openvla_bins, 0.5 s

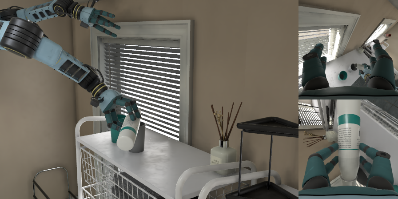R -66 76 1176, 69 70 -20, -59 70 40, 43, tips 19 -28 130, 19 31 131, -19 32 131, -19 -30 131. L -144 -291 1382, 91 39 -12, -8 -13 -99, 112, tips 19 66 131, 19 -66 131, -19 -66 131, -19 66 131. Camera 1287, 0 -98 -20

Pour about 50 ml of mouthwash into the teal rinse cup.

128 128 128 128 128 128 66 128 128 128 128 128 128 128 128 128 128 128 128 128 128 128 128 128 128 255 128 128 128 128 128 128 128 128 128 128 128 128
